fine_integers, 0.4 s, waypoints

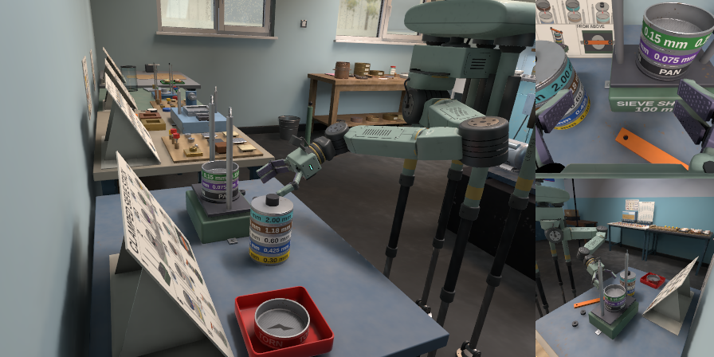R 742 9 132, 86 0 -50, 0 -100 0, 120. Base. Camera 1114 874 525, -36 -86 -37, -93 37 5
74239,866,13211,-27234,44,-15661,11987,0,0,0

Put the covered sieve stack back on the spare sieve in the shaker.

71586,8946,8630,-25826,-19,-17771,11988,-5,-3,-1
